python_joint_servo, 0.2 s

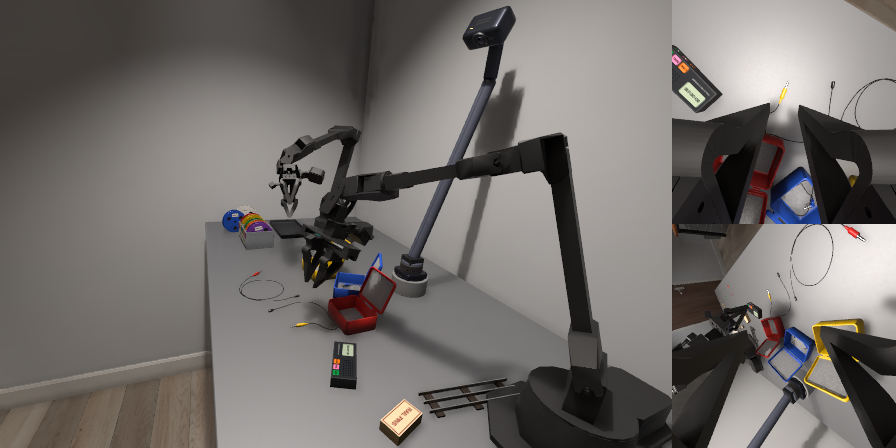R joints 27 -19 128 51 51 -165, 298 -209 199, 12 74 -67, -19 -64 -74, 66. L joints 64 19 88 -20 68 -89, 322 83 109, 33 5 -94, 34 -94 7, 26. Camera 531 647 408, -39 -88 -27, -92 39 7
right.servo_j([0.478, -0.338, 2.234, 0.884, 0.883, -2.880])
right.gripper.move(0.066)
left.servo_j([1.112, 0.339, 1.534, -0.346, 1.181, -1.554])
left.gripper.move(0.026)

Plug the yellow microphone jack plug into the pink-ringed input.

left.servo_j([1.112, 0.343, 1.598, -0.412, 1.097, -1.778])
